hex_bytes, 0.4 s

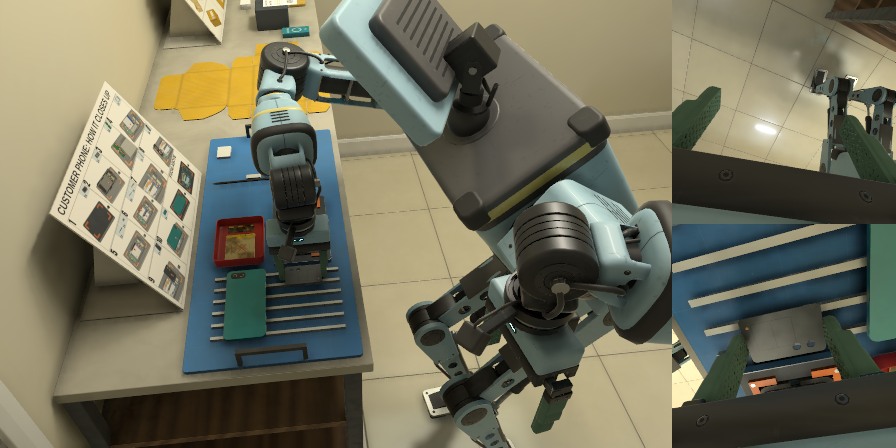R -97 815 754, 0 100 0, -100 0 -9, 69. L 185 596 374, 0 100 0, -27 0 96, 110. Base. Camera 1662, -3 68 74, 100 4 0

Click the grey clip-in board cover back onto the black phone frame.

7F18007488008008007F8800800800800800800000800800800
